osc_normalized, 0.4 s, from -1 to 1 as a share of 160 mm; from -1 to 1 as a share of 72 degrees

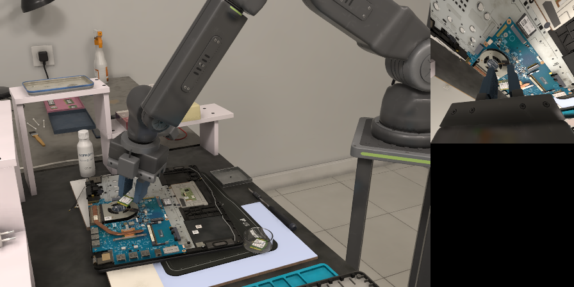R 476 222 72, 24 -5 -97, -97 -5 -24, 21. Camera 42 901 477, 34 -87 -36, -93 -36 0

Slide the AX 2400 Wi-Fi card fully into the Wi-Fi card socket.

[0.506, -0.125, 0.008, -0.187, 0.057, 0.287, 0.67]
